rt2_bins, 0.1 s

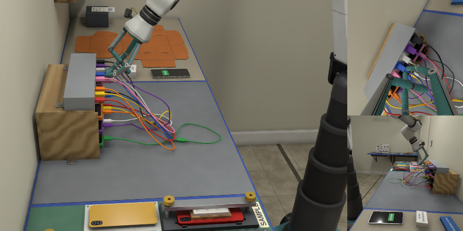R 633 -382 1032, 55 -21 -81, -75 30 -59, 35, tips 0 53 154, 8 4 200, -9 5 200. Base. Camera 1068 762 1596, -44 -74 -50, -87 48 5

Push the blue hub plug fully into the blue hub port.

0 128 128 128 128 128 128 228 128 128 128 123 126 127 135 124 125 128 128 128
